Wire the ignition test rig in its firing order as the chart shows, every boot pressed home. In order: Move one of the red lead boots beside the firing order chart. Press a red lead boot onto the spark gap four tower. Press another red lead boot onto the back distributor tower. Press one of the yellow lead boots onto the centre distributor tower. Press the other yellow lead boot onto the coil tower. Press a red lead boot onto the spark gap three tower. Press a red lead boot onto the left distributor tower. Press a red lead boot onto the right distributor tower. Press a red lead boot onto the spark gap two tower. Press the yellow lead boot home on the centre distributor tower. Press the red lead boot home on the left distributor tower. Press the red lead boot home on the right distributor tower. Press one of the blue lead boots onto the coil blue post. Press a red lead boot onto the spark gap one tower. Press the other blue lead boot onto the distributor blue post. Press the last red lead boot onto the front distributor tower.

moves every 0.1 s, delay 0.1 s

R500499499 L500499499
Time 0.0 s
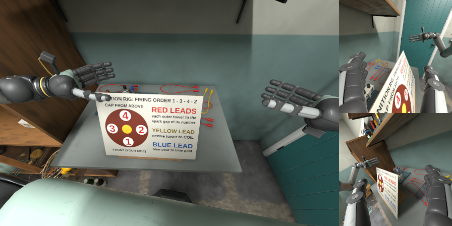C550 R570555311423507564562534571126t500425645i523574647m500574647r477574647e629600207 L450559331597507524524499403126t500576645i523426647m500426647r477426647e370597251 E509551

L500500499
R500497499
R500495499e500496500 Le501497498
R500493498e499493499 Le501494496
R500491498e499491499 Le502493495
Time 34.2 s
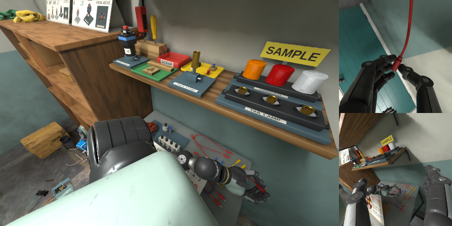C542 R606558224504507600594534494126t500425645i523574647m500574647r477574647e559603114 L586628282592534480537445575011t500514644i523493646m500485646r477493646e448633304 E561543

L503495464498505496500
L503495466498505496500
L503496471498505497500
L502497478498503498500
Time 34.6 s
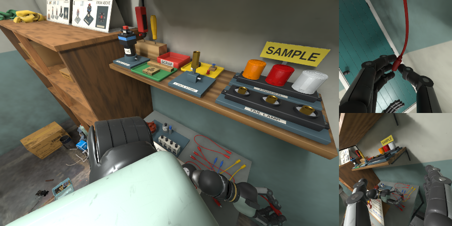C542 R606558224504507600594534494126t500425645i523574647m500574647r477574647e559603114 L588626267592529472539445574011t500514644i523493646m500485646r477493646e450635296 E561543

L501497485498502498500
L499498490499502498500
L498499496
hold
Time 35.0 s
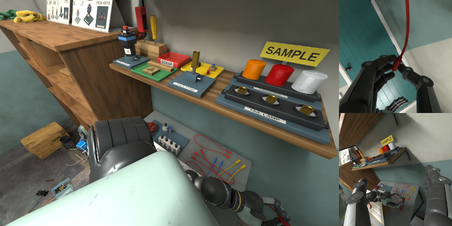C542 R606558224504507600594534494126t500425645i523574647m500574647r477574647e559603114 L589625262592526470540446574011t500514644i523493646m500485646r477493646e450636293 E561543

hold
hold
L499499500
hold
L498499501
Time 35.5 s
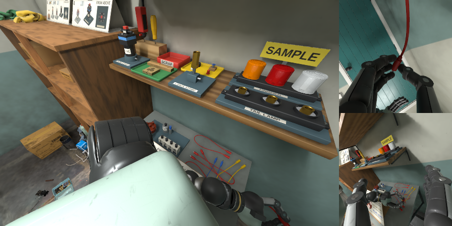C542 R606558224504507600594534494126t500425645i523574647m500574647r477574647e559603114 L589625262592526470540446574011t500514644i523493646m500485646r477493646e451636293 E561543

L497500502
hold
hold
hold
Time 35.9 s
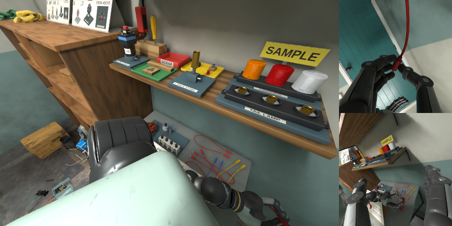C542 R606558224504507600594534494126t500425645i523574647m500574647r477574647e559603114 L589626262592526470540446574011t500514644i523493646m500485646r477493646e450636293 E561543

L497502499501500502500
L496506498503500504500t500491497r500498501
L493513496505501506500e501501496
L491519494507502509500e501501496
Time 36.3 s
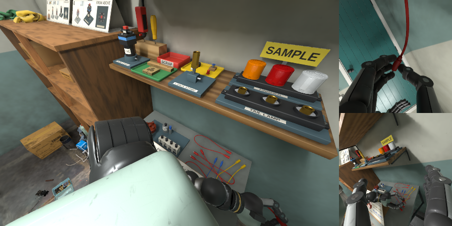C542 R606558224504507600594534494126t500425645i523574647m500574647r477574647e559602114 L587629261590533470543445571011t500514645i523493646m500485646r477492646e450636293 E561543

L489525493509502512500
L488529492510502513500
L487531491511503514500
L487531491511503515500
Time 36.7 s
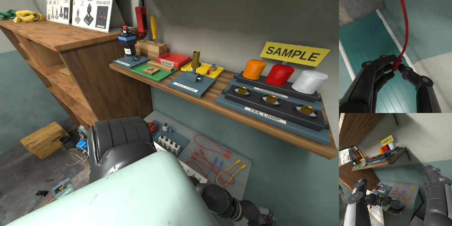C542 R606558224504507600594534494126t500425645i523574647m500574647r477574647e559603114 L583642257581553474556445561011t500514645i523493646m500485646r477492646e451636290 E561543

L489530492511502514500
L488530491511502514500
L486530490510503515500t500492497i500503499m500509496
L484529491510504515500t500491497i500504499m500510496r500501500e524503524
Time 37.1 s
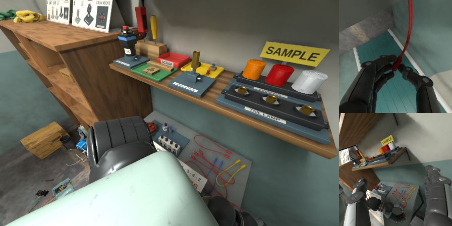C542 R606558224504507600594534494126t500425645i523574647m500574647r477574647e559603114 L578656254566572481570449551011t500514645i523493646m500485646r477492647e456637292 E561543

L481527492509504515500t500492497i500503499m500509496r500499500
L479526493508505515500i500504499r500500499
L478525492508506515500i500503499m500508497r500499500
L477524490507506516500t500491496m500509496
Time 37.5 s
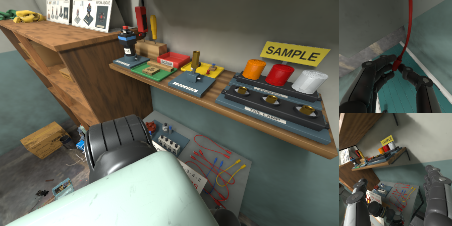C542 R606558224504507600594534494126t500425645i523574647m500574647r477574647e559602114 L569668250547587487583461539011t500514645i523493646m500486646r477492646e465638301 E561543

L476523490507506516500i500504498
L476523489506506516500r500501500
L477523491506506515500
L478523492506507515500t500492497i500503499m500509497r500500501
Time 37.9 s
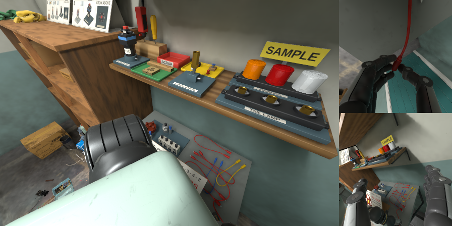C542 R606558224504507600594534494126t500425645i523574647m500574647r477574647e559603114 L559678246525597493593478528011t500514645i523493646m500485646r477492646e469639297 E561543

L481522494506506514500t500494498m500507498r500499501
L484521496505506513500
L489518498503505510500m500508497
L493514500502504508500t500493497
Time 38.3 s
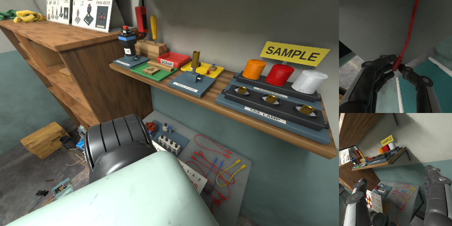C542 R606558224504507600594534494126t500425645i523574647m500574647r477574647e559602114 L552688244506600499598494519012t500514645i523493646m500485646r477492647e471640290 E561543

L496510501501503506500
L498505501t500495498i500502500m500506498
L498502501500501501500t500498500i500501500m500502500
Lt500501500i500500499m500499500
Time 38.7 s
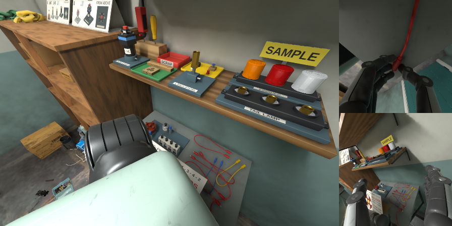C542 R606558224504507600594534494126t500425645i523574647m500574647r477574647e559602114 L551691244500600500599500516012t500515645i523492647m500485647r477492647e472640287 E561543

Li500499500r500499500
Lt500501500m500499500r500498500
Lt500502500i500499500m500498500
Lt500504500i500497500m500496500r500496500
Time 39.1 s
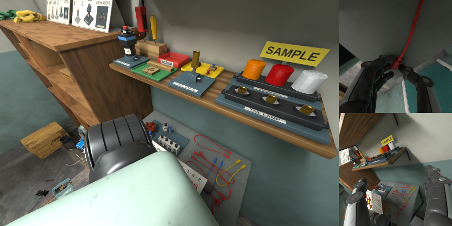C542 R606558224504507600594534494126t500425645i523574647m500574647r477574647e559602114 L551691244500600500599500516014t500516645i523491646m500484646r477490647e472640287 E561543

Lt500507500i500491500m500493500r500491500
Lt500509500i500486500m500490500r500487500
Lt500508500
Lt500505500i500492500m500496500
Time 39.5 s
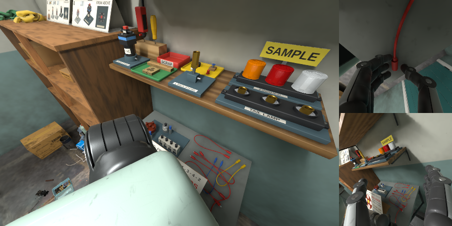C542 R606558224504507600594534494126t500425645i523574647m500574647r477574647e559602114 L551691244500600500599500516031t500523645i523480646m500475647r477479647e472640287 E561543

hold
Lm500502500
hold
hold
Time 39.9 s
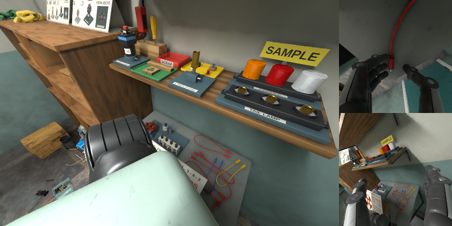C542 R606558224504507600594534494126t500425645i523574647m500574647r477574647e559602114 L551691244500600500599500516033t500526645i523476646m500475647r477477647e472640287 E561543

hold
R498497501 L499497500e504498504
R498491501e500492500 L499491500e504492504
R498486501e500486500 L499486501e502486501
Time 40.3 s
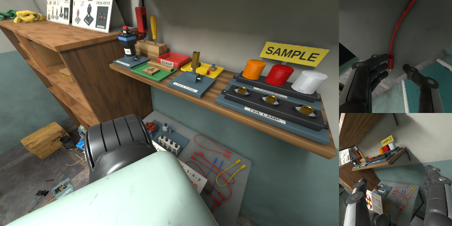C542 R606557224504507600594534494126t500425645i523574647m500574647r477574647e560602114 L551690244500600500599500516032t500526645i523476646m500476646r477477647e473640288 E561543

R498486500e499486500 L498487501e500485499
R498492500e499492500 L498493500e500492499
Le501498500
hold
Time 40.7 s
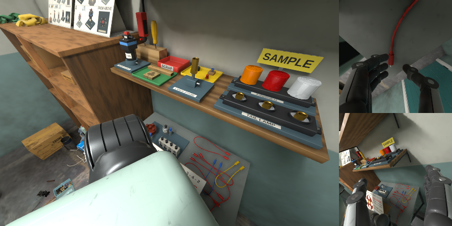C542 R606558224504507600594534494126t500425645i523574647m500574647r477574647e559603114 L551691244500600500599500516032t500526645i523476646m500476646r477477647e473640288 E561543

hold
hold
L499489501
L498479501
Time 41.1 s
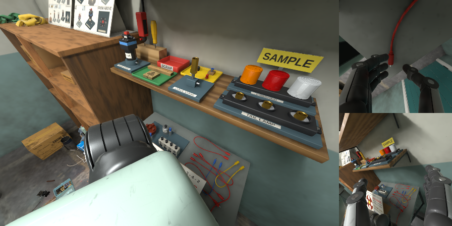C542 R606558224504507600594534494126t500425645i523574647m500574647r477574647e559602114 L551689244500600500599500516032t500526645i523476646m500476646r477477647e473640288 E561543

L499474500
L499474500
L499483500
hold
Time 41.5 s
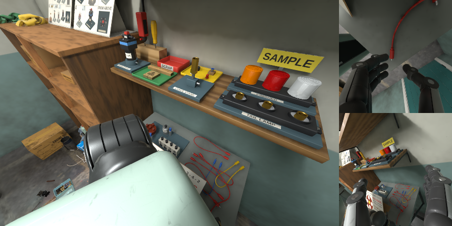C542 R606558224504507600594534494126t500425645i523574647m500574647r477574647e559602114 L551680244500600500599500516032t500526645i523476646m500476646r477477647e475640289 E561543

hold
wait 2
L499499501 B499499499
B492495491
B478489478
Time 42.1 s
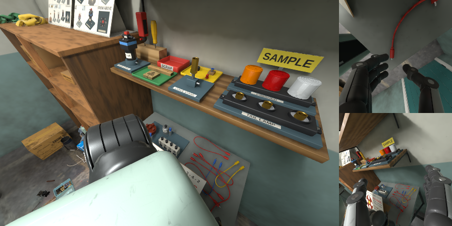C542 R606558224504507600594534494126t500425645i523574647m500574647r477574647e558602112 L551680244500600500599500516032t500526645i523476646m500476646r477477647e474640287 E561543

B465483465
B458479459
B460480460
B469485469
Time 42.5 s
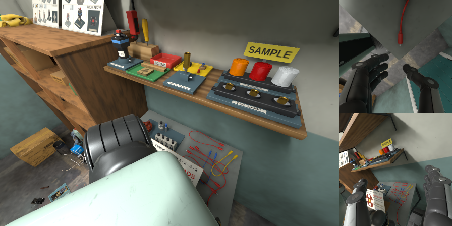C542 R605557223504507600594534494126t500425645i523574647m500574647r477574647e556603111 L550679244500600500599500516032t500526645i523476646m500476646r477477647e474640287 E561543

B483492483
hold
hold
hold
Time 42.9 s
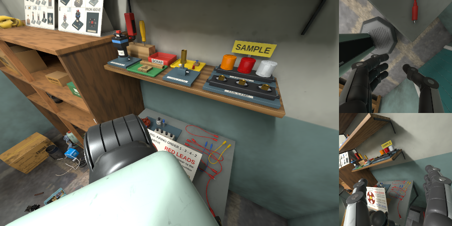C542 R606558225504507600594533494126t500425645i523574647m500574647r477574647e561602116 L552680246500600500599500516032t500526645i523476646m500476646r477477647e475640290 E561543

hold
hold
hold
hold
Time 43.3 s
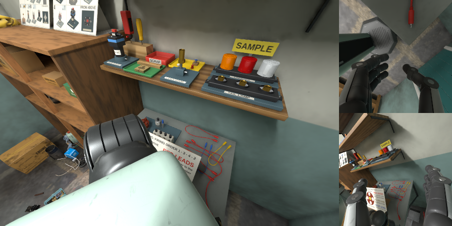C542 R606558223504507600594534494126t500425645i523574647m500574647r477574647e559603114 L551680244500600500599500516032t500526645i523476646m500476646r477477647e475640289 E561543

hold
hold
hold
Lt500504501i500493502m500496501r500493502
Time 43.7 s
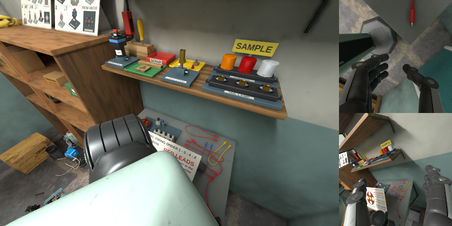C542 R606558224504507600594534494126t500425645i523574647m500574647r477574647e559602114 L551680244500600500599500516032t500526645i523476646m500476646r477477647e474640288 E561543

Lt500518504i500472504m500482504r500475503
Lt500533504i500450499m500465503r500444496
Lt500545499i500432483m500460500r500434485
Lt500535497i500447480m500466496r500446480
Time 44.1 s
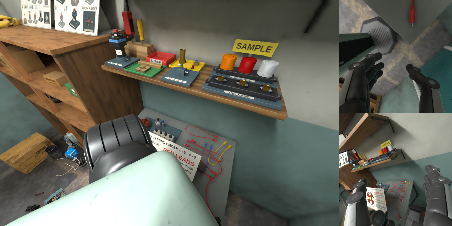C542 R606558224504507600594534494126t500425645i523574647m500574647r477574647e559602114 L551680244500600500599500516074t500545650i523442650m500453651r477441650e475640289 E561543

hold
Lt500512496i500487490r500487490
hold
Lt500503499m500500499
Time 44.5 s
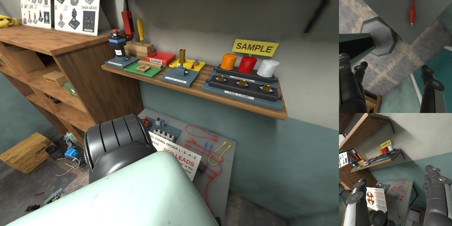C542 R606558224504507600594534494126t500425645i523574647m500574647r477574647e559602114 L551680244500600500599500516126t500573646i523399631m500427647r477400631e475640289 E561543

L500497500499498498500t500498499m500504500
L501494500499496496500t500493500m500508500
L504488501498492492500t500490500m500510500
L507482501496487487500t500489500m500511500
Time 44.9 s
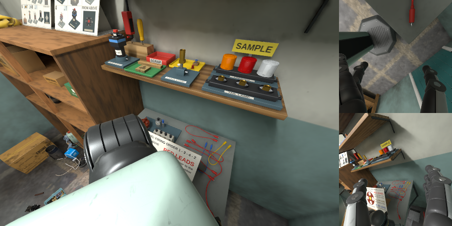C542 R606558224504507600594534494126t500425645i523574647m500574647r477574647e559602114 L552678244504600499598496520120t500570645i523397629m500433647r477398629e474640292 E561543

L510479501494483484500t500491500m500511500
L513479502493481483500t500492499m500511500
L515481503493480484500t500494499m500511500
L516483505492479485500t500494499m500511500
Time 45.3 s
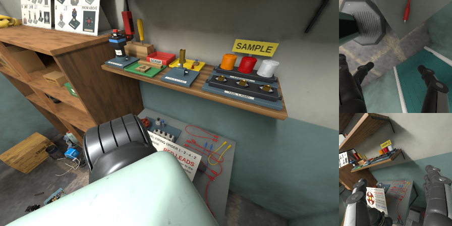C542 R606558224504507600594534494126t500425645i523574647m500574647r477574647e560602114 L558669244528596495586477545096t500559645i523397629m500446647r477398629e477637306 E561543

L517486506490479486500t500493500m500511496
L516490507488480488500t500492500m500512491
L515493509487481488500t500491500m500512487
L515496510485482488500t500491498m500511487
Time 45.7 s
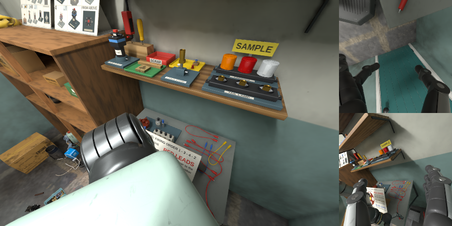C542 R606558224504507600594534494126t500425645i523574647m500574647r477574647e559602114 L566664247548587493563472573074t500552645i523397629m500461641r477398629e483631321 E561543

L515497513484483487500t500491495m500510492e501486526
L514498516484483487500t500491492m500510496e496488522
L514497523484483486500t500491489m500510499e487490518
L513497529485484486500t500490488m500505500
